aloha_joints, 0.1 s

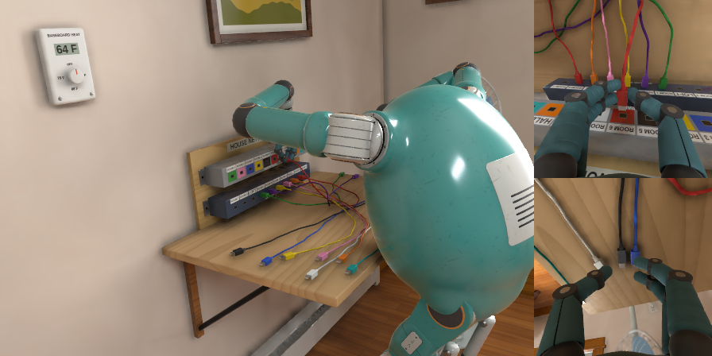R joints 99 90 -90 132 84 -76 65, 373 -302 65, 3 -12 -99, 100 2 2, 29, tips 0 -24 145, 12 23 147, -12 23 147. L joints 109 36 -66 76 87 -91 -14, 574 8 178, 13 -8 -99, -21 97 -11, 8, tips 0 13 145, 12 -10 146, -12 -14 147. Torso joints 432. Base. Camera -639 984 553, 78 -57 -27, -61 -79 -9
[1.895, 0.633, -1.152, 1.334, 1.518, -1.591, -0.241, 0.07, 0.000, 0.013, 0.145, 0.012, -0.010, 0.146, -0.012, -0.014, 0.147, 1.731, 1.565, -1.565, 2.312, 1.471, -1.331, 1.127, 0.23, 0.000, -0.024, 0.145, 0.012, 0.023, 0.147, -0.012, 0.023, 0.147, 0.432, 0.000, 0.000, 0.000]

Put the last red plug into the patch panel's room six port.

[1.891, 0.630, -1.145, 1.302, 1.527, -1.587, -0.268, 0.00, 0.000, -0.003, 0.138, 0.012, 0.001, 0.142, -0.012, -0.001, 0.142, 1.731, 1.563, -1.565, 2.311, 1.472, -1.331, 1.126, 0.23, 0.000, -0.024, 0.145, 0.012, 0.023, 0.147, -0.012, 0.023, 0.147, 0.432, 0.000, 0.000, 0.000]
